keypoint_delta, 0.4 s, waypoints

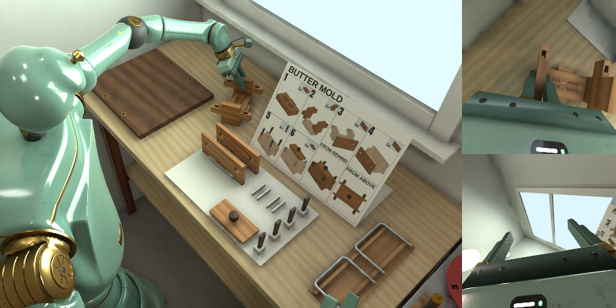R 182 696 286, 43 -60 67, 51 77 37, 110. L 52 1012 1198, 48 86 -16, -31 0 -95, 15. Base. Camera 1079, 1 76 65, 100 -1 0

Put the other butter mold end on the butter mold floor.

R500500500 L499501500490499467511501526 B500500500
